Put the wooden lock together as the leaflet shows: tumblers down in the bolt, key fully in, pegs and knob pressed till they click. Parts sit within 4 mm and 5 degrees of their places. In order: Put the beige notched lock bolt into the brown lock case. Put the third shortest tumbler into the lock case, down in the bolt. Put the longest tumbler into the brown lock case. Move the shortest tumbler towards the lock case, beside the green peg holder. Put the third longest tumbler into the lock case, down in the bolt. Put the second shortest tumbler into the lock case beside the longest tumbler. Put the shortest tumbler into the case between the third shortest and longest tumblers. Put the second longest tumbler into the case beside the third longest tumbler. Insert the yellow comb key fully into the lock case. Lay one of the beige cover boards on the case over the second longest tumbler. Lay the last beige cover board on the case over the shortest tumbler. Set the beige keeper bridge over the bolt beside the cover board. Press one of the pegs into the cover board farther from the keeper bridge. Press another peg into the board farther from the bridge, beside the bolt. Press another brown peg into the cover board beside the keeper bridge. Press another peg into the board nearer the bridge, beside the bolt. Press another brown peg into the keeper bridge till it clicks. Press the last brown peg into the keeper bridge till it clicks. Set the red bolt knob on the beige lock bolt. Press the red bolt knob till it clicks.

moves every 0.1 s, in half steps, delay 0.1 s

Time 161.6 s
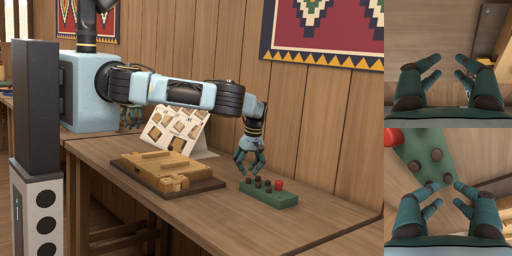C513 R555610582497599510403500475022t518480630i519518630m481518630r481482630e524538509 L439595670500600500560500420025t518520631i519479631m481479631r481521631e362533675

R498520498
hold
R498502498
hold
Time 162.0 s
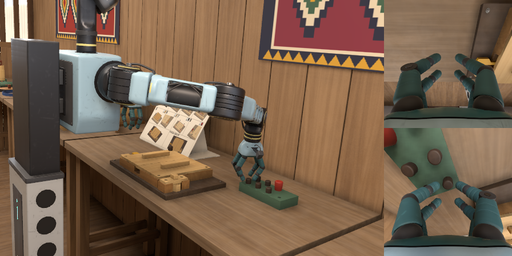C513 R555614582497599510403500475028t518478631i519522631m481521631r481478631e524539510 L439595670500600500560500420025t518520631i519479631m481479631r481521631e362533675

hold
Rt500511500i500489500m500489500r500511500
R500500498t500507498i500489497m500489497r500511497
Rt500504500i500497500m500497500r500503500
Rm500496501r500504501
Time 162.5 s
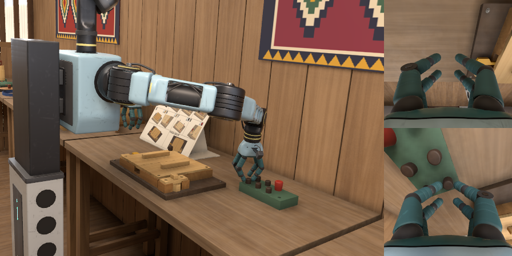C513 R555614582497599510403500475017t518484631i519517631m481515631r481484631e524539510 L439595670500600500560500420025t518520631i519479631m481479631r481521631e362533675

R498500498t500499501r500501502
Rm500497501r500503501
Rt500509497i500487496m500489495r500511495
R498496498t500522489i500469484m500472483r500528483
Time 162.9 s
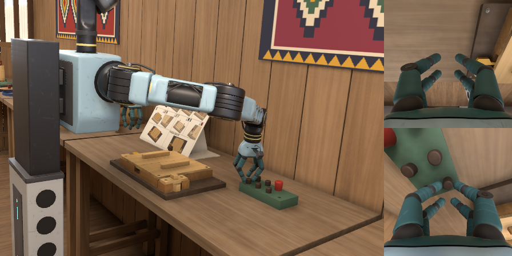C513 R555615582497599510403500475019t518482632i519518631m481512631r481487631e524540510 L439595670500600500560500420025t518520631i519479631m481479631r481521631e362533675

R498482498t500531482i500458471m500462470r500538470
R498464498t500528484i500460472m500469476r500531476
R494438500500498500500t500526486i500460473m500471478r500530478
R486420503500494500500i500460472m500470477r500530477
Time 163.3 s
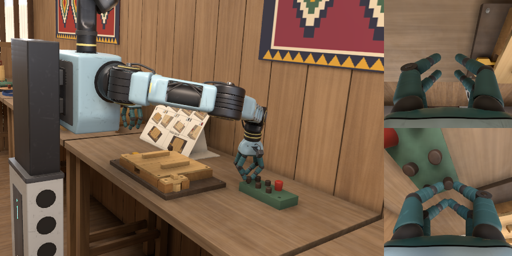C513 R555612582497599510403500475013t518487629i519515631m481505627r481495627e524539509 L439595670500600500560500420025t518520631i519479631m481479631r481521631e362533675

R457412511500488500500
R424414521500480500500
R387430532498472500500
R359448540498464500500
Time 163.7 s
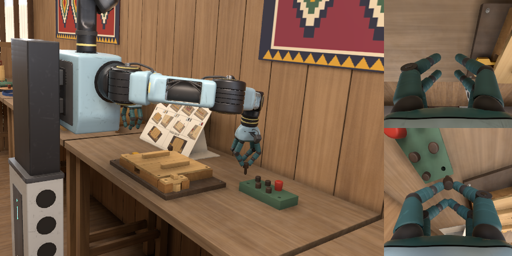C513 R550599584497599511405500470013t518486630i519515631m481505627r481495627e524534507 L439595670500600500560500420025t518520631i519479631m481479631r481521631e362533675

R342470545498458500500
R334484548500452502500e505490542
R330494548500450502500e504492556 Le504492500
R328498548500448504500e501492574
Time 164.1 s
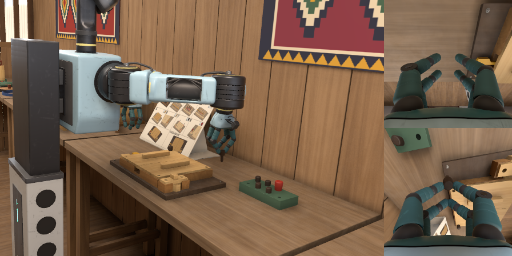C513 R526593591496600509413501450013t518486630i519515631m481505627r481495627e525532510 L439595670500600500560500420025t518520631i519479631m481479631r481521631e362533675

R328500548500446502500
R330500548500444502500
R328500548500444502500
R328500548500444502500
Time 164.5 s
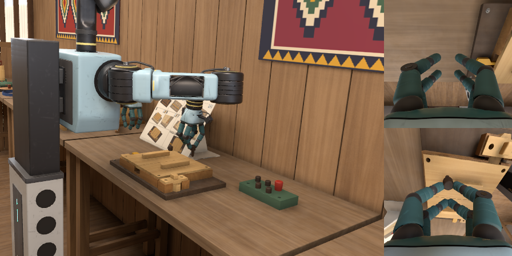C513 R499592599494600507432500427013t518486630i519515631m481505627r481495627e525530522 L439595670500600500560500420025t518520631i519479631m481479631r481521631e363533675

R328500548500446502500
R328502546502448502500i500459471
R326504546502452504500
R328506546502456504500
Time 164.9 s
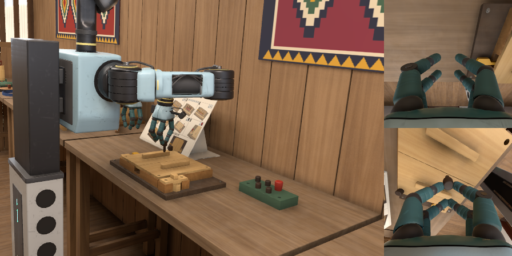C513 R472593608492600504457500410013t518486630i519515631m481505627r481495627e519531543 L439595670500600500560500420025t518520631i519479631m481479631r481521631e363533675

R336512544502462502500
R351520539502468502500
R384528530502476502500
R420532518502484502500
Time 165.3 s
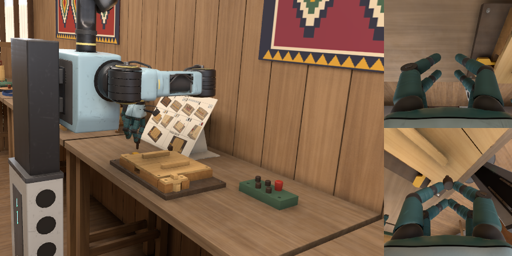C513 R446595615491600501478499402013t518486630i519515631m481505627r481495627e507533563 L438595670500600500560500420025t518520631i519479631m481479631r481521631e363533675

R455528509502490502500
R478524502
hold
hold
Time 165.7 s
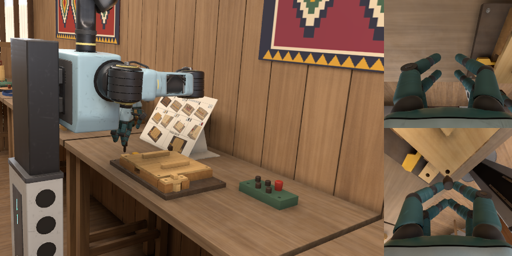C513 R435599618490599501486499401013t518486630i519515631m481505627r481495627e500535569 L439595670500600500560500420025t518520631i519479631m481479631r481521631e363533675

hold
hold
hold
Rt501525487i499459470
hold
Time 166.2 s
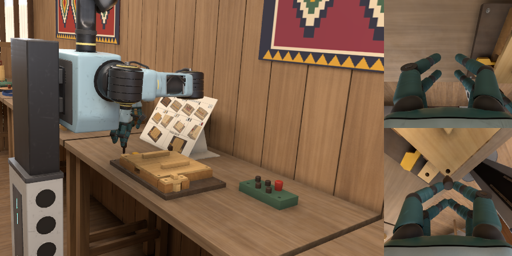C513 R435600618490599501486500401013t518486630i519515631m481505627r481495627e499536569 L439595670500600500560500420025t518520631i519479631m481479631r481521631e363533675

R502500496
hold
hold
hold
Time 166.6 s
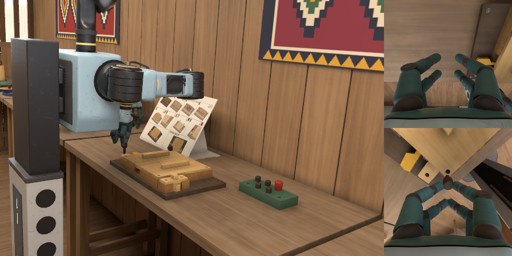C513 R435600618490599501486500401013t519486630i519515630m481505627r481495627e500536569 L439595670500600500560500420025t518520631i519479631m481479631r481521631e363533675

hold
R504502498494500496500
R508506497490500493500
R508510497490500493500
R504512498
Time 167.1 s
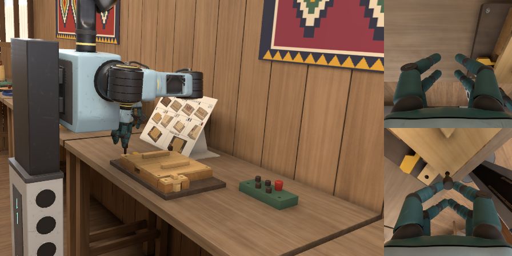C513 R436601618492600498486497401013t519486630i519515630m481505627r481495627e499536570 L439595670500600500560500420025t518520631i519479631m481479631r481521631e363533675

R500516498
R500516498
R500512496
hold
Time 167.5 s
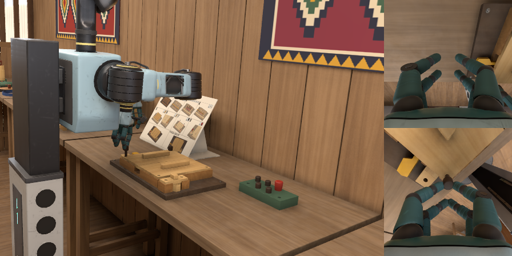C513 R437604618493600496486495401013t519486630i519515630m481505627r481495627e498537570 L439595670500600500560500420025t518520631i519479631m481479631r481521631e363533675

hold
hold
hold
R500510498
R500520498
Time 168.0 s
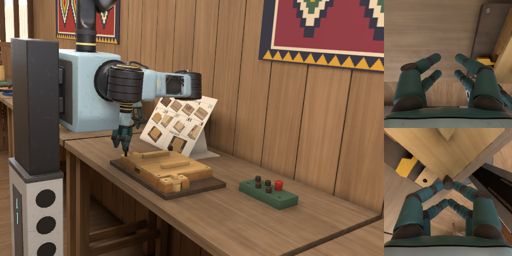C513 R437604618493600496486495401013t519486630i519515630m481505627r481495627e498537570 L439595670500600500560500420025t518520631i519479631m481479631r481521631e363533675

R500524498
R500524496t499525488i500459469
R500524496
R500522496
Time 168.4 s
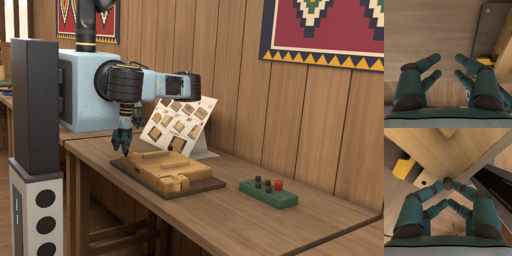C513 R437607618493600496486495401013t518486630i519515630m481505627r481495627e497539571 L438595670500600500560500420025t518520631i519479631m481479631r481521631e363533675

R500526498
R500528498
R500522498
Rt501527485i500461474
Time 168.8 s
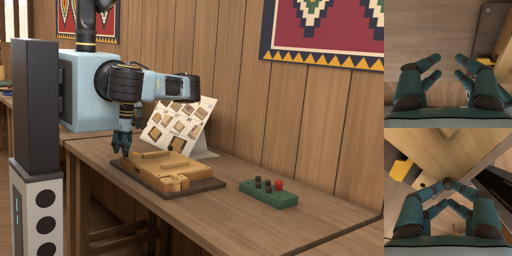C513 R437610618493600496486495401012t518486630i519514630m481505627r481495627e497540571 L439595670500600500560500420025t518520631i519479631m481479631r481521631e363533675

R500508498
R500500498
Rt501528484i500460472m500469476r500531476
hold
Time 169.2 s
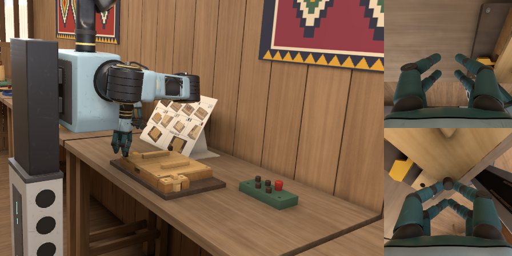C513 R437610618494600496486495401012t518486630i519515630m481505627r481495627e497540571 L438595670500600500560500420025t518520631i519479631m481479631r481521631e363533675

R500500496
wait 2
Rt500515494i500477489m500483490r500517490
R502502496t499500500i500499500m500500499r500499500
Rt500498500i500502500m500502500r500498500
Rt500496500i500504500m500504500r500496500
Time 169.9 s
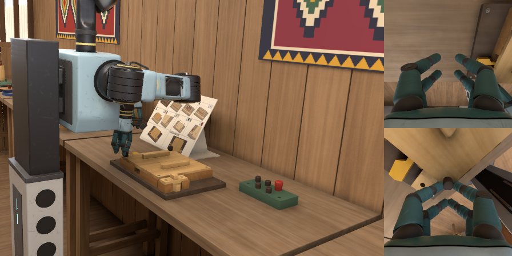C513 R437610618493600496486495401014t518485630i519515630m481505628r481494628e497540571 L439595670500600500560500420025t518520631i519479631m481479631r481521631e363533675

R500502498t501492500i500508500m500512501r500489501
Rt500490500i500509500m500514502r500487502
Rt500494501i500505501m500513503r500487503
R498496498t500499501i500502500m500508502
